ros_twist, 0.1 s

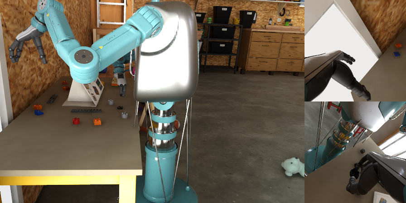R 271 -182 767, 0 0 -100, -38 92 0, 15, tips 18 25 107, 18 67 108, 6 44 64. L 501 328 1041, 0 0 -100, -100 -8 0, 96, tips 15 12 123, 21 -106 124, 4 -106 125. Base. Camera -130 1251 1223, 14 -94 -31, -98 -17 5

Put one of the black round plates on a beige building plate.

right_twist: {linear: {x: 0.000, y: 0.000, z: 0.000}, angular: {x: 0.00, y: 0.00, z: 0.00}}
right_gripper: {position: 0.000}
right_thumb: {thumb_x: 0.000, thumb_y: 0.000, thumb_z: 0.000}
right_index: {index_x: 0.000, index_y: 0.000, index_z: 0.000}
right_middle: {middle_x: 0.000, middle_y: 0.000, middle_z: 0.000}
left_twist: {linear: {x: 0.000, y: 0.000, z: 0.000}, angular: {x: 0.00, y: 0.00, z: 0.00}}
left_gripper: {position: 0.096}
left_thumb: {thumb_x: 0.000, thumb_y: 0.000, thumb_z: 0.000}
left_index: {index_x: 0.000, index_y: 0.000, index_z: 0.000}
left_middle: {middle_x: 0.000, middle_y: 0.000, middle_z: 0.000}
cmd_vel: {linear: {x: 0.000, y: 0.000}, angular: {z: 0.00}}
